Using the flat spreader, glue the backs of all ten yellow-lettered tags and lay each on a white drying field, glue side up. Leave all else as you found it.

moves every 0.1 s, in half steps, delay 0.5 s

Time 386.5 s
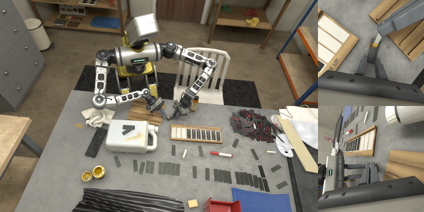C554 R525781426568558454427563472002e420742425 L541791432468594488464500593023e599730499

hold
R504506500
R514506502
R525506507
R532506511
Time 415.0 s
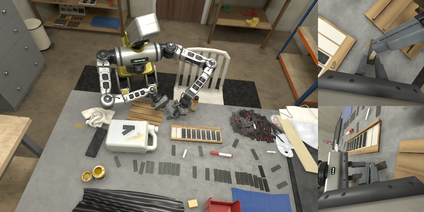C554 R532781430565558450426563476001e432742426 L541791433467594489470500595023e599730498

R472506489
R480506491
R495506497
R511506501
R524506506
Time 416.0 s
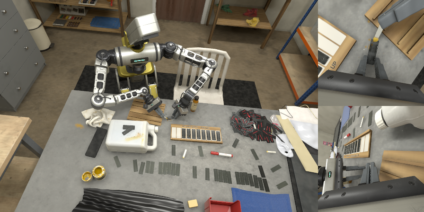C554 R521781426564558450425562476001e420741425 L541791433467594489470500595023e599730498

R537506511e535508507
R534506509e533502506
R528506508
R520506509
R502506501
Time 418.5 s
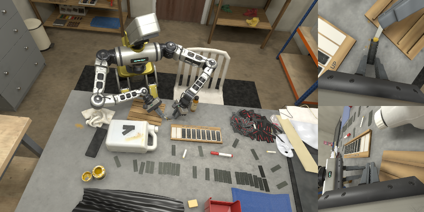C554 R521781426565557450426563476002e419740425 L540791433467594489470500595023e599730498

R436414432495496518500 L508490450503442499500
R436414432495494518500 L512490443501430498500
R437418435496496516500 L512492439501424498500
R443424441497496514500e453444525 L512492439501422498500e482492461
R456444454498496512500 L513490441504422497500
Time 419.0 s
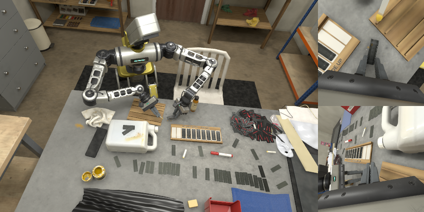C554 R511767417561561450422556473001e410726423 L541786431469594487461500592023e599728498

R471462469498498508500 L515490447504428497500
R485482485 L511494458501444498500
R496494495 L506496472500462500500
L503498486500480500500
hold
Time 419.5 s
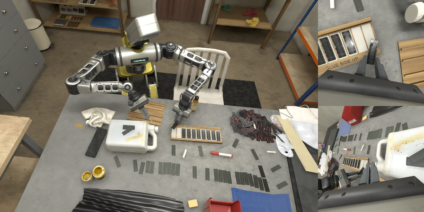C554 R496746401554567449416543468001e393707428 L544784417481595474417499556023e595727489

hold
hold
hold
R500502500
R502502501
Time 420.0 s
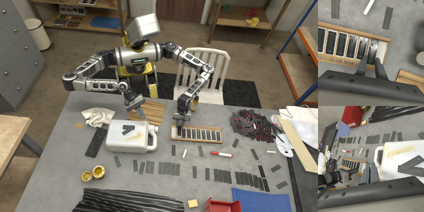C554 R491739395551570449414539466001e390704430 L547782406497595470400499507023e590727481

hold
hold
hold
L500514500
L500528500
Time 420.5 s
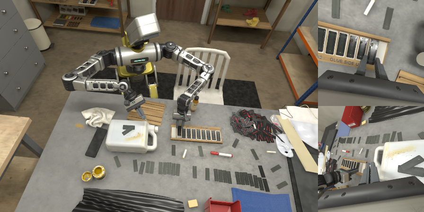C554 R491739395551569449414539467001e390704430 L547782406497595470400499507023e590727481

L500530500
L500524500
L500514500
L500504500500500500510
L500500500500500500507
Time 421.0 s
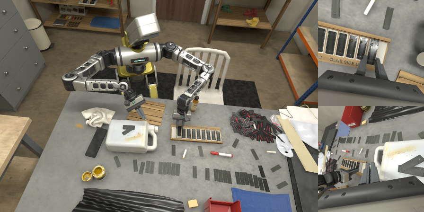C554 R491740395551570449414539467001e391704430 L547782406497595470400499507023e590727481

hold
hold
L500496500
L500484500
L501472498
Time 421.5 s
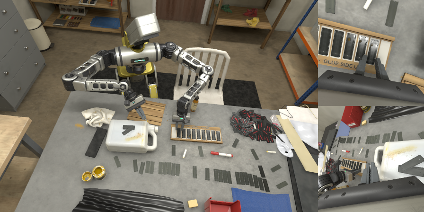C554 R491740395551569449414539467001e391704430 L547788406497595470400499507033e590729481

L501466498
L500468500500500500503
L500480500
hold
hold
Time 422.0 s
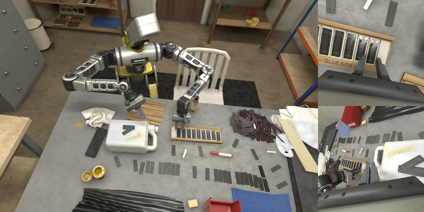C554 R491740395551570449414539467001e391704430 L547787406497595470400499507030e590729481

hold
hold
L499478502500502500500
L501454507500504500500
L504440527497512501500
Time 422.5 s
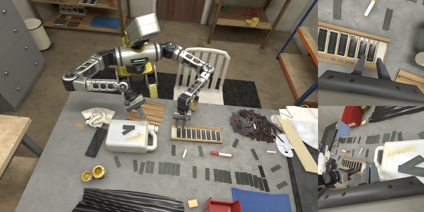C554 R491740395551569449414539467001e391704430 L547781406497595470400499507033e590727481

L509442552495524504500
L515444583494538508500
L519450610493548510500
L521466627493552510500
L521486636492554511500
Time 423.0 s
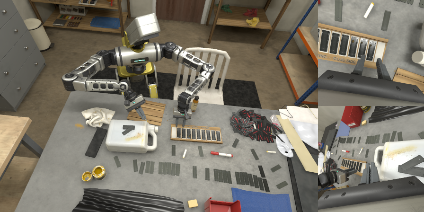C554 R491740395551570449414539467001e391704430 L547778406497595470400499508033e591725481

L522496638492554511500
L522498638493554510500
L522500638494554511500
L523502641493554512500e458482652
L523504637492552511500e444490636
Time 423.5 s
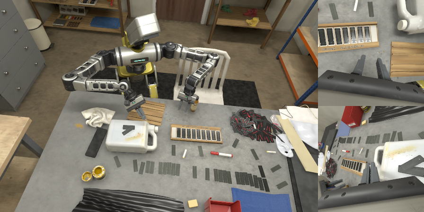C554 R491740395551569449414539466001e391704430 L551762431480592468410495543033e602721507

L520510628492552511500e441498611
L518532616494552511500
R500502500 L516558601493550510500
L515582587493548510500
L513592573494546508500
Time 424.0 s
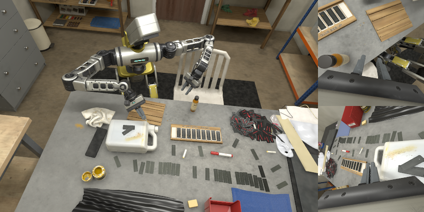C554 R491740395551569449414539467001e391704430 L557761468457587477442493581033e598716551

L509578555496536507500
L505554537498526504500e507504495
L503528520497514501500
hold
hold
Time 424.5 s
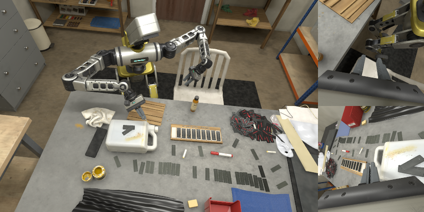C554 R491740395551569449414539467001e391704430 L561770496443581492481497598033e585715572

hold
hold
L522520498500500491500
L545544497500500479500
R500500500 L572570497499500468500
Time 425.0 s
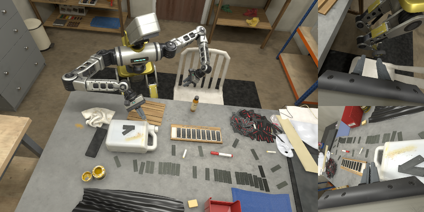C554 R491740395551569449414539467001e391704430 L562786507438578504507501600033e586715571

L594590498497500458500
L606598497496500452500e519510472
L603594498496500452500
L582572498497500462500
L557548499498500474500
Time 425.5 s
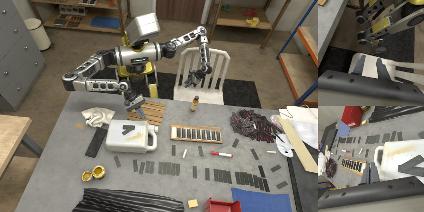C554 R491740395551570449414539467001e391704430 L567790506444583504506500600033e587715569

L530526498499500486500
hold
hold
hold
L522492498499500497500
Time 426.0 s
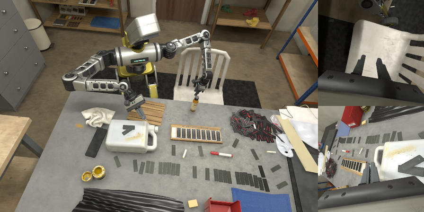C554 R491740395551569449414539467001e391704430 L591813506477597502507500600033e593716561

L550484495499500493500
L586472491498500490500
L613464487499500486500e504510497
L627460486499500484500
L635458485499500484500
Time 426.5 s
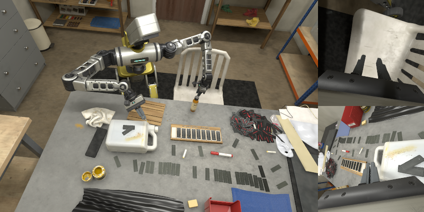C554 R491740395551569449414539467001e391704430 L596817506485599501507500600033e594716559

L635458485499500484500
L635456485499500484500
L632458486499500484500
L623460486499500486500
L594470489499500488500
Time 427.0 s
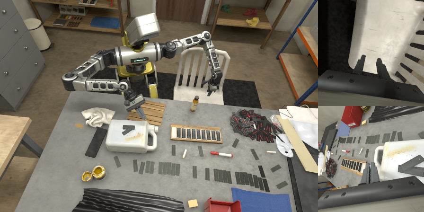C554 R491740395551569449414539467001e391704430 L621809504496600500507500600033e595717558

L563480493500500491500
L533490497499500493500
hold
L502500501
hold
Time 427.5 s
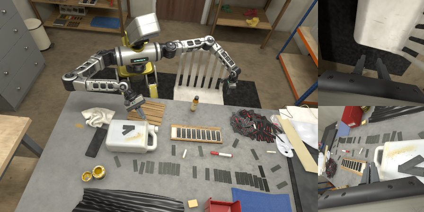C554 R491740395551569449414539467001e391704430 L657798500509600499506500600033e600719545

R498498499 L498498499
R493488501 L484486496502498501500
R484476501 L465470493501496503497
R474460502 L439448488499494506500e485498549
R465446502 L415430485501490507500e482500556
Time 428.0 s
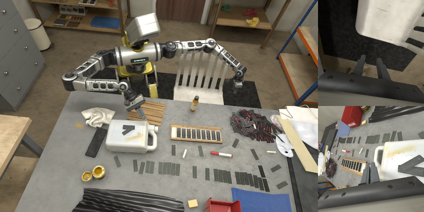C554 R491740395551569449414539467001e391704430 L665795499514599499506500600033e602719540

R454432501 L403420482501488507500e481502549
R449424502 L398418480500490509500e487502538
R447422501 L394422473501490512500
R447420501 L391426467501492512500
R447420501 L389432457501494514500
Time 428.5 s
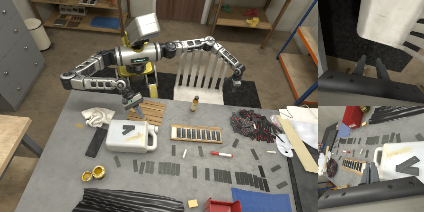C554 R487735395551569449414539467001e388703431 L658789498512599499504500600030e600719547

R447420501e479478527 L390438451501496516497
R448422500 L389446444501498516500
R450422501 L388450438499500515500
R454430501 L388450434499500515500
R461440502 L385452435501500516500
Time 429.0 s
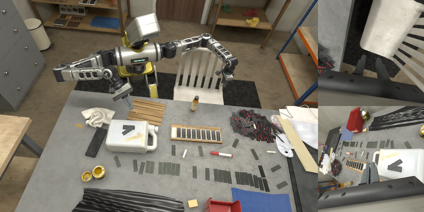C554 R474714396551569449414539467001e378698439 L630767491505600500494500600030e596719556

R470456500 L382458437499502515500
R479470500 L380468441498504512500
R491486500 L378482449500506509497e506486420
R498496499 L373496458500508504500e502480420
L370510467499508502500
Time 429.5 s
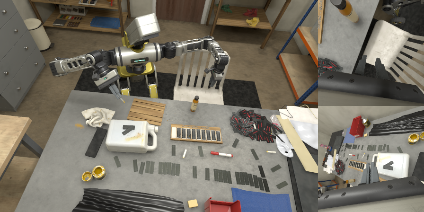C554 R460693396551570450414539466001e374693445 L600752475492600499492500600027e600718545

R500500500 L371524475499510497500
L374534481498512495500
L375540484499512493500
L373542487499512493497
L373544487499514493500e446490376
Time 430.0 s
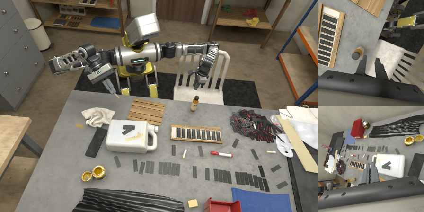C554 R455686397551570450414539467001e373691446 L568745461484599500496500600024e604714523

L376544486499514493500
L378542487499512493500
L382542487499512493500
L393544489498512495500
L416556492500508496500
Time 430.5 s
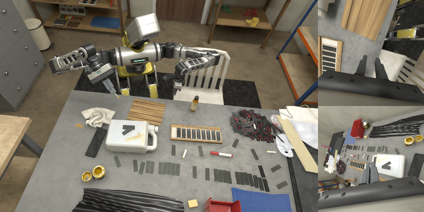C554 R455686397551570449414539467001e373691446 L537752456490599500505500600024e598712494

L440568493499506497500
L468566497
L488554498
L498532499
hold
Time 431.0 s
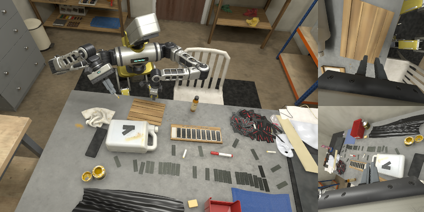C554 R455686397551570449414539467001e373691446 L504764452498600501517500599021e574712463

hold
hold
L498516499
L499532497
L499540497
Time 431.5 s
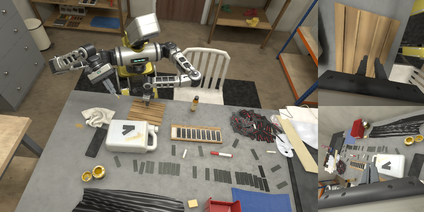C554 R455686397551570450414539467001e373691446 L493780451500600500520500598021e565720458

L499540497
L498532499
L498520499500500500490
L500510500
hold
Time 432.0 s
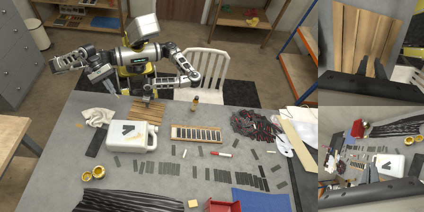C554 R455686397551570450414539467001e373691446 L493783451500600500520500598021e565722458

L500500500
L500500500500500500489
hold
L499500502
L496500512500490500500
